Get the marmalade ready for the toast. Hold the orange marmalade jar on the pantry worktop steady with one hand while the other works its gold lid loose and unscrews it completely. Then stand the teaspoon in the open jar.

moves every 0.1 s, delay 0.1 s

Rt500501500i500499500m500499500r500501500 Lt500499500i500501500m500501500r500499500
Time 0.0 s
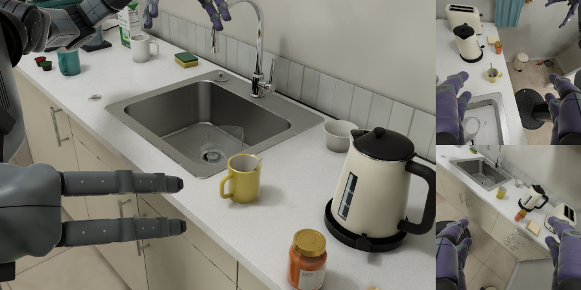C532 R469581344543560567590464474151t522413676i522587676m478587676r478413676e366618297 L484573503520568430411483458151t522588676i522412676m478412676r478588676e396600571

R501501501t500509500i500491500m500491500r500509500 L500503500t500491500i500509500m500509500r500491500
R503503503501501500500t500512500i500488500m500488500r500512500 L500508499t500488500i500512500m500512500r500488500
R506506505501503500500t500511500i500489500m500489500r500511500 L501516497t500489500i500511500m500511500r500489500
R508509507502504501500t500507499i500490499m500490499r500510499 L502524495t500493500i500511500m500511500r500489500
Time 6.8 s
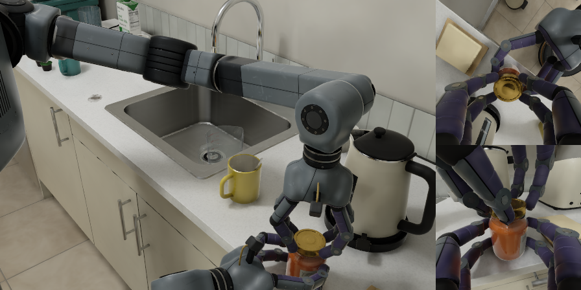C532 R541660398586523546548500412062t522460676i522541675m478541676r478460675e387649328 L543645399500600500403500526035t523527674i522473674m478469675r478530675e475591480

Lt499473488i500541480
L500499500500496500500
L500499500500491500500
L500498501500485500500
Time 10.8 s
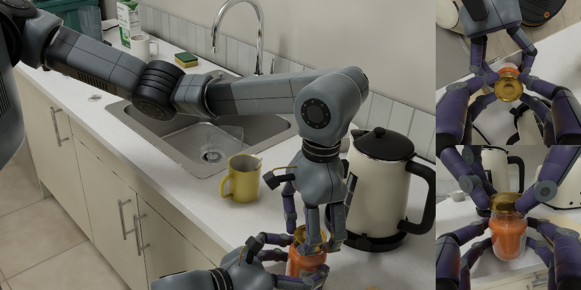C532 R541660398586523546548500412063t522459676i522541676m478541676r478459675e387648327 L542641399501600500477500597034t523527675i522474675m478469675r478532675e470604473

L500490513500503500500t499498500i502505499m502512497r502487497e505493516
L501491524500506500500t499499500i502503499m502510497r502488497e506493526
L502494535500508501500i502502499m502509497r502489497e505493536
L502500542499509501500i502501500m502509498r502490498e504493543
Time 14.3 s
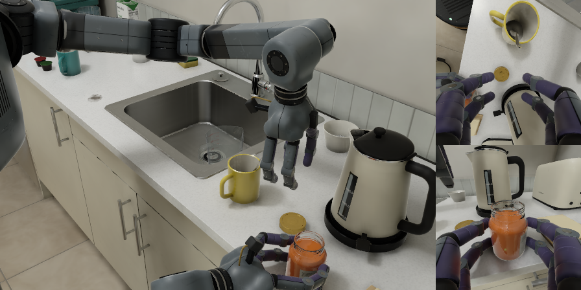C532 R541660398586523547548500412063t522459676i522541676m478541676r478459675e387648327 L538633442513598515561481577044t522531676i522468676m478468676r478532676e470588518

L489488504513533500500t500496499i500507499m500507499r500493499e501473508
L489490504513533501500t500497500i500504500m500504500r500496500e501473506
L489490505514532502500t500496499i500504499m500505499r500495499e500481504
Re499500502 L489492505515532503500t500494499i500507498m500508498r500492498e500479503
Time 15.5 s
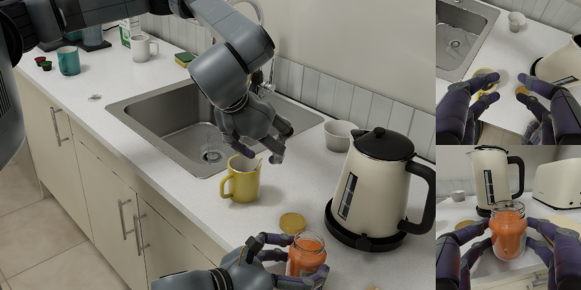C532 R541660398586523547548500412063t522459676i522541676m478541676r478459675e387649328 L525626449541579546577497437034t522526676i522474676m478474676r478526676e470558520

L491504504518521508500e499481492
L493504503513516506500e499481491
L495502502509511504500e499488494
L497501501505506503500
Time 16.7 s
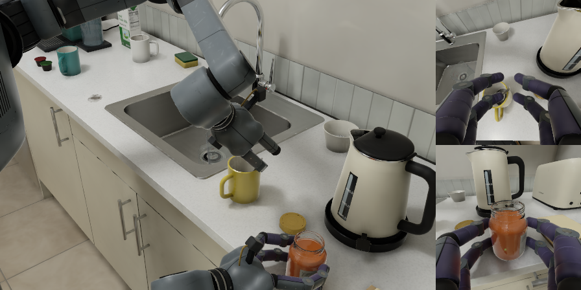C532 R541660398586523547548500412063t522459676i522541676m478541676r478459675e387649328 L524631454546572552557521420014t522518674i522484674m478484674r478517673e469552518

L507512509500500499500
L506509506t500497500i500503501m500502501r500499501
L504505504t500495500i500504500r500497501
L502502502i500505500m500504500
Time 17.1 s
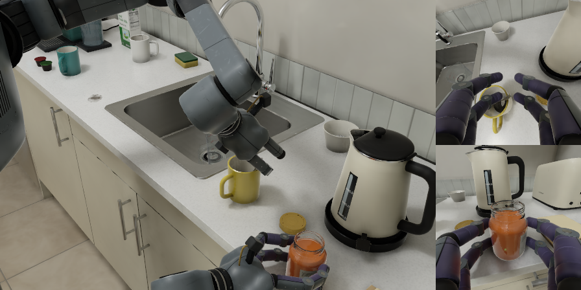C532 R541660398586523547548500412063t522459676i522541676m478541676r478459675e386649328 L527636458547572552557520420019t522519676i522481676m478480676r478520675e469554520

L500501501t500496500i500505500m500505500r500496500
Lt500496500i500505500m500505500r500495500
Lt500496500i500505500m500505500r500495500
L500500500t500496500i500505500m500505500r500495500
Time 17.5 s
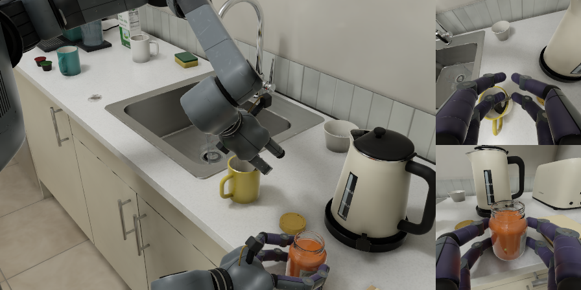C532 R541660398586523547548500412063t522459676i522541676m478541676r478459675e386649328 L527636458547572552557520420007t522513676i522487676m478486676r478515676e469555521

Lt500496500i500505500m500505500r500495500
Lt500496500i500505500m500505500r500495500
Lt500496500i500504500m500505500r500495500
Lt500497499i500505498m500505498r500495498
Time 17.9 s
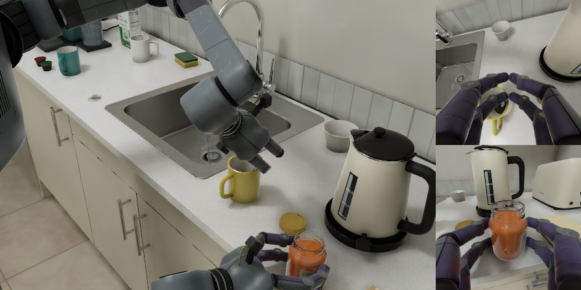C532 R541660398586523547548500412063t522459676i522541676m478541676r478459675e387649328 L528636458547572552557520420000t522509676i522492677m478491677r478510677e469555521

Lt500487493i500520489m500520489r500479489
L499496501t500492496i500514493m500513493r500486493
L498491502499499499500t500499499i500503498m500503498r500497498
L497482504497498497500t500500499i500502499
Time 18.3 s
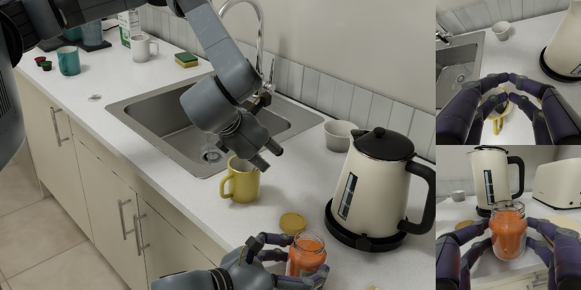C532 R541660398586523547548500412063t522459676i522541676m478541676r478459675e386649328 L527635458547572551557520420000t522508675i522493675m478492675r478508676e469554521

L495474506496498496500t500500499
L493465508496498495500
L492459509495498495500
L492457506495498495500
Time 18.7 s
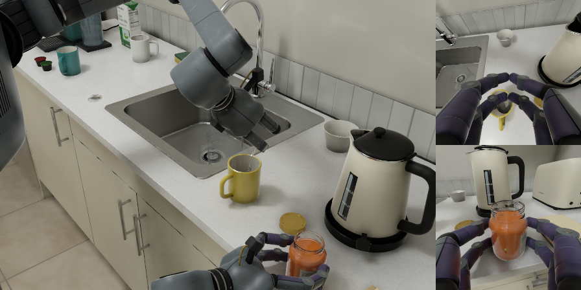C532 R541660398586523547548500412063t522459676i522541676m478541676r478459675e387649328 L524620462551572548561509421000t522509675i522493675m478491675r478509675e463549530

L495459501496498495500
L500468490497500496500
L506478479497502497500e503488488
L512489467499504498500
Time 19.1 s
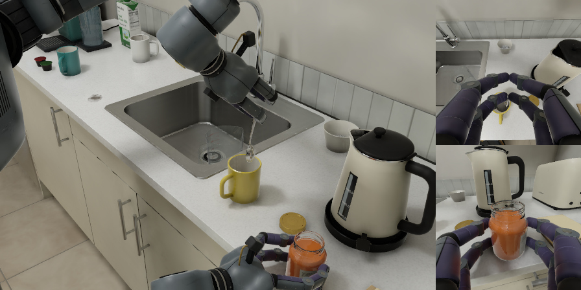C532 R541660398586523546548500412063t522459676i522541676m478541676r478459675e387649328 L524607459555571544561502421000t522509675i522493675m478491675r478509675e460545532

L515496458500506499500t500497500i500503499
L516500454500507500500
L517501454500507500500
L517501454499508500500
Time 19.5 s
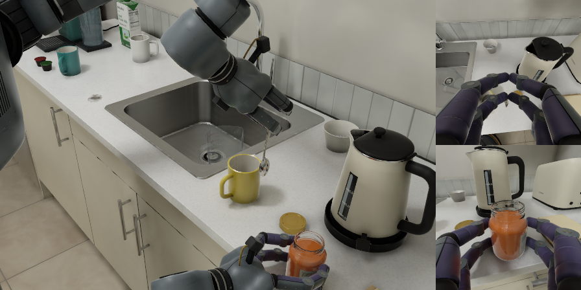C532 R541660398586523547548500412063t522459676i522541676m478541676r478459675e387648328 L530605441559571539554501416000t522509676i522492676m478491675r478509675e466543520

L517500454499508499500
L517500454500508499500
L517501454500508499500
L517501454499508499500
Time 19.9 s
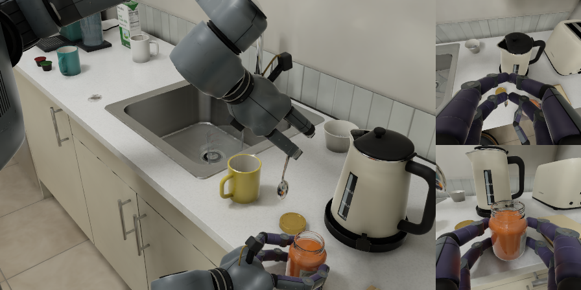C532 R541660398586523546548500412063t522459676i522541676m478541676r478459675e386648328 L538605421562571533545501411000t522509676i522492676m478491675r478509675e471544503

L516501456499507500500
L514501463499507500500
L512502471499506499500
L508501481
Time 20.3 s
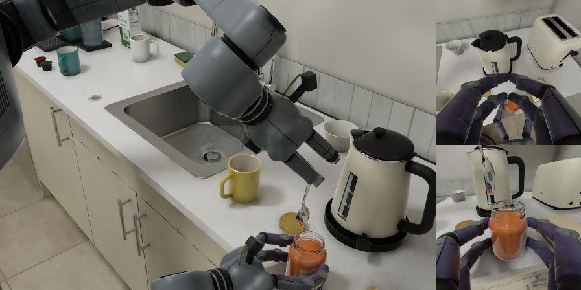C532 R541660398586523547548500412063t522459676i522541676m478541676r478459675e387648328 L545606401565571525536501407000t522509676i522492676m478491675r478509675e473547486

L504501490500502499500
L502500496
L501500499
hold
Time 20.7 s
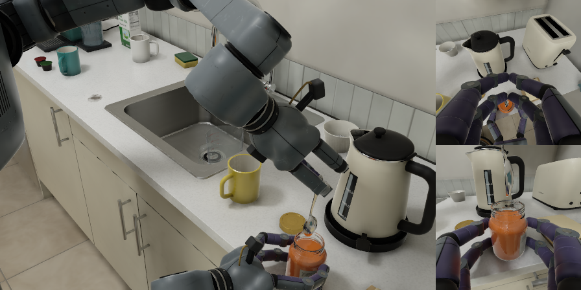C532 R541660398586523547548500412063t522459676i522541676m478541676r478459675e387648328 L546606398566571525534501406000t522509676i522492676m478491675r478509675e473547484

hold
hold
hold
hold
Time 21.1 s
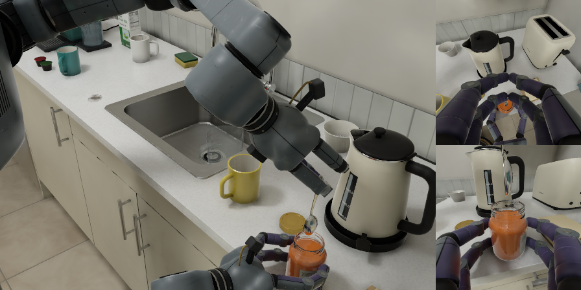C532 R541660398586523547548500412063t522459676i522541676m478541676r478459675e387648328 L546606398566571524534500406000t522509676i522492676m478491675r478509675e473547484

hold
hold
hold
L500504500
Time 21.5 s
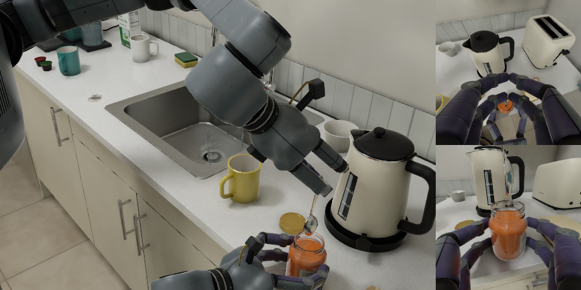C532 R541660398586523547548500412063t522459676i522541676m478541676r478459675e387648328 L546606398566571524534500406000t522509676i522492676m478491675r478509675e473547484

L499508500
L499516500500501500500
L499523500
L500531501
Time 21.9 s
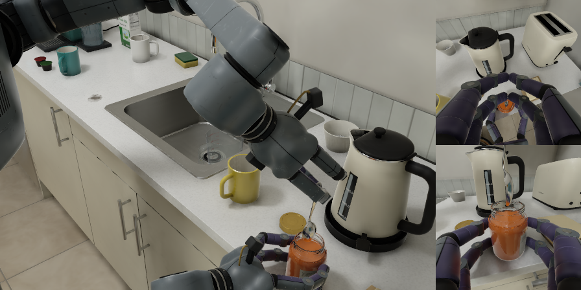C532 R541660398586523547548500412063t522459676i522541676m478541676r478459675e387648328 L546611398566571524533500406000t522509676i522492676m478491675r478509675e474548484

L500536500499500500500
Rt500520495i500472493m500472493r500527493 L499537499
L500533500
L500526500
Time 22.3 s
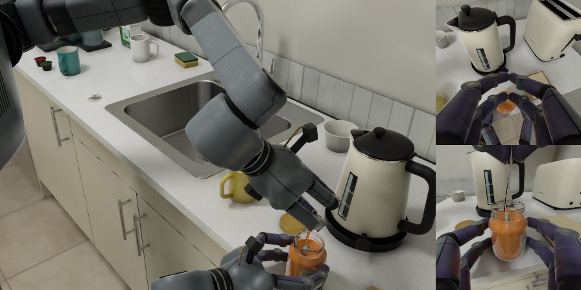C532 R541660398586523547548500412063t522459676i522541676m478541676r478459675e387648328 L546626398566571523533500406000t522509676i522492676m478491675r478509675e475555483

L500520500
L499513500
L500506500
L500502500
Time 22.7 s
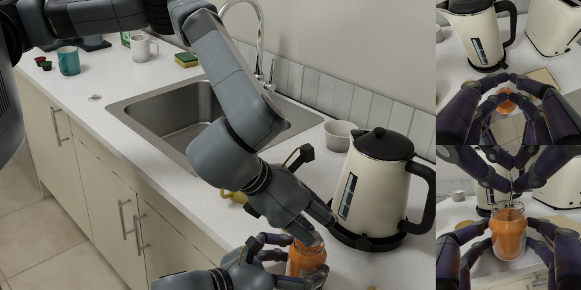C532 R541660398586523546548500412063t522459676i522541676m478541676r478459675e387648328 L546634398566571523533500406000t522509676i522492676m478491675r478509675e476559482

hold
hold
hold
hold
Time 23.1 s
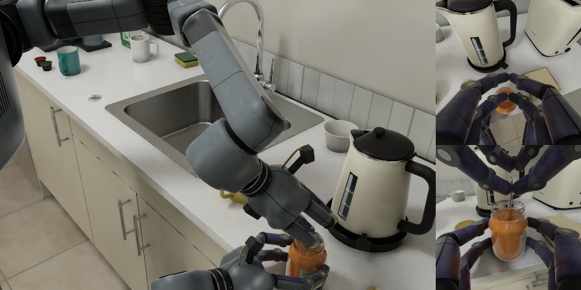C532 R541660398586523546548500412063t522459676i522541676m478541676r478459675e387648328 L546634398566571523533500406000t522509676i522492676m478491675r478509675e476559482

hold
hold
hold
hold
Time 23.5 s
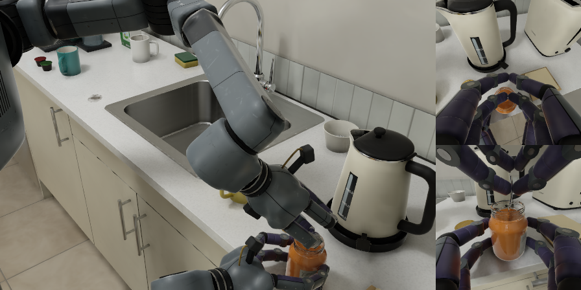C532 R541660398586523546548500412063t522459676i522541676m478541676r478459675e387648328 L546634398566571523533500406000t522509676i522492676m478491675r478509675e476559482

Rt500517497i500476495m500476495r500523495 Lt500501499i500501499m500501499r500499499
Rt500506499i500490498m500489498r500510498 Lt500513501i500488501m500489501r500511501
Rt500493500i500505500m500505500r500494500 Lt500524501i500475501m500476501r500523501
Rt500489500i500511500m500511500r500489500 Lt500525500i500472500m500473500r500526500
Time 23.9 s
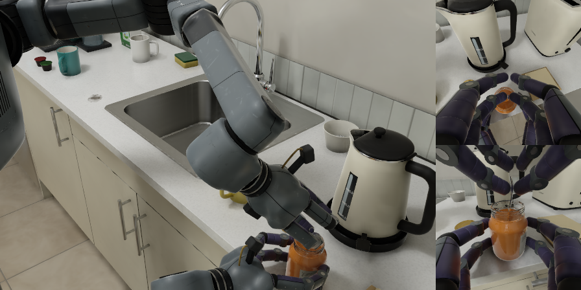C532 R541660398586523546548500412065t522458676i522542676m478542676r478458675e386648328 L546634398566571523533500406011t522517676i522487676m478486676r478515676e476559482

Rt500489500i500512500m500512500r500488500 Lm500481500
Rt500494500m500508500 L499499500r500509500
Ri500503500m500503500r500497500
hold
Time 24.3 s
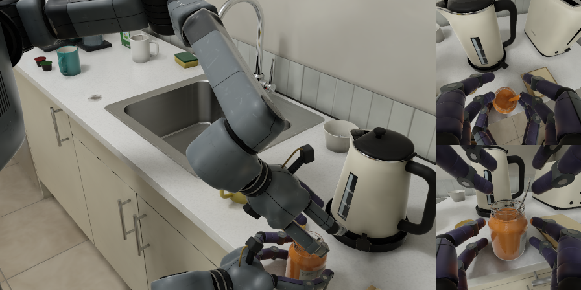C532 R541660398586523547548500412087t522447676i522553676m478553676r478447675e386648328 L545634398566571523533500406055t522537676i522463676m478463676r478537676e476559482

Rt500501500i500499500
L499499500
R500499500 L497495499
R499497500 L493490498
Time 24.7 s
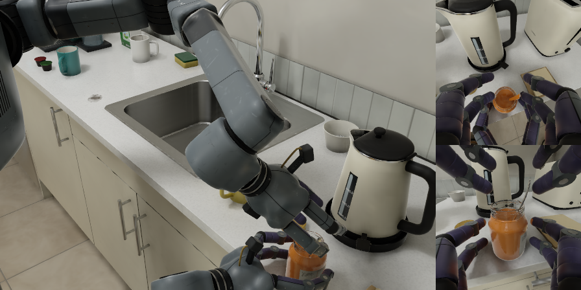C532 R541660398586523547548500412086t522447676i522553676m478553676r478447676e387648328 L545634398566571523533500406056t522537676i522463676m478463676r478537676e476559482

R498491499 L489483498500501499500
R496483498 L486475501
R493473496 L485470509501503498500
R490464495e492502500 L485467518501505497500
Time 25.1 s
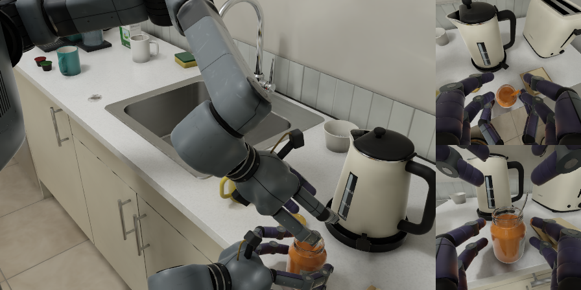C532 R540655397586522546548500412086t522448676i522553676m478553676r478447676e386648328 L540625398568570522532499405056t522537676i522463676m478463676r478537676e475555484

R485460492499500501500e489501498 L486468527501506496500e492476536
R478464489498500502500 L489469535502507495500
R471470484498500503500 L491470539502508494500
R463477480498500505500 L492470540502508494500
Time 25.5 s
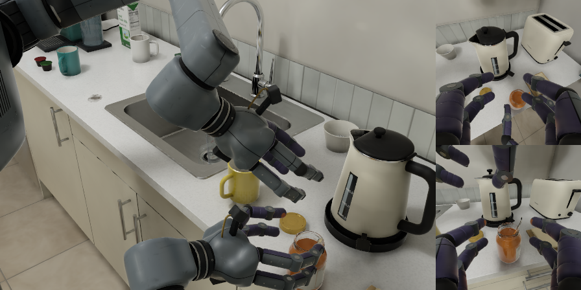C532 R532639393585525546547500412086t522448676i522553676m478553676r478447676e381648326 L535611411575564516521499402056t522537676i522463676m478463676r478537676e472545500

R460483479497500506500e469485480 L492472538502508494500
R463487480497500505500e470484482 L493476533501507495500
R471491484498499504500e476485486 L495482526501505496500
R480495490498499503500 L497488517501503498500
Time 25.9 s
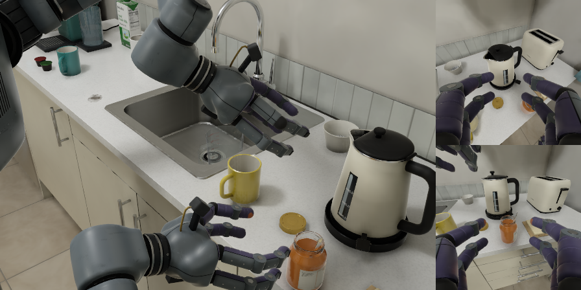C532 R516632384583533544547500412086t522448676i522553676m478553676r478447676e368642318 L532599426582557507509499400056t522537676i522463676m478463676r478537676e464540522

R490498494499500502500 L499493509501501499500
R497500497
hold
R500500500
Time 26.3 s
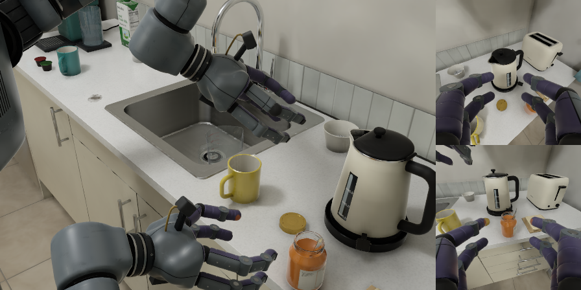C532 R512631382582535544547500412086t522448676i522553676m478553676r478447676e363639315 L532597429583556506507500400056t522537676i522463676m478463676r478537676e460539528

hold
hold
hold
hold
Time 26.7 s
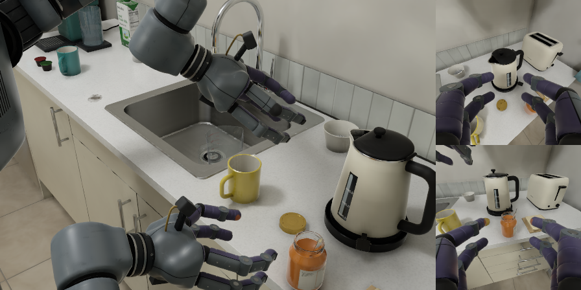C532 R512631382582535544547500412086t522448676i522553676m478553676r478447676e363639315 L532597429583556506508500400056t522537676i522463676m478463676r478537676e460539528

hold
hold
hold
hold
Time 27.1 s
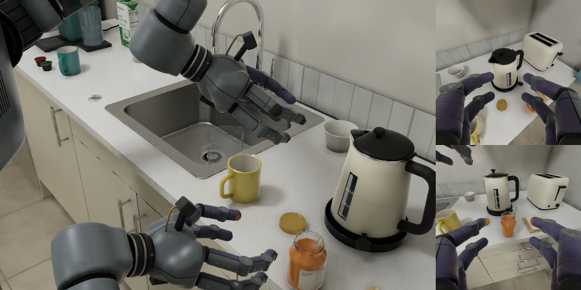C532 R512631382582535544547500412086t522448676i522553676m478553676r478447676e363639315 L532597429583556506508500400056t522537676i522463676m478463676r478537676e460539528

hold
hold
hold
hold
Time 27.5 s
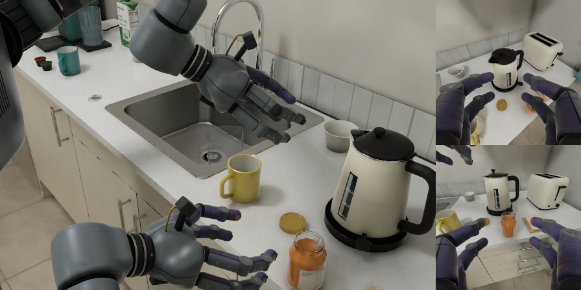C532 R512631382582535544547500412086t522448676i522553676m478553676r478447676e363639315 L532597429583556506508500400056t522537676i522463676m478463676r478537676e460539528

hold
hold
hold
hold
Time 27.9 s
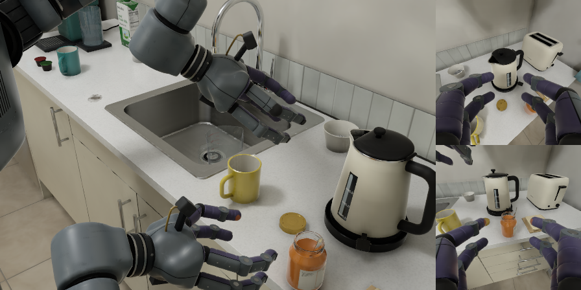C532 R512631382582535544547500412086t522448676i522553676m478553676r478447676e363639315 L532597429583556506508500400056t522537676i522463676m478463676r478537676e460539528

done
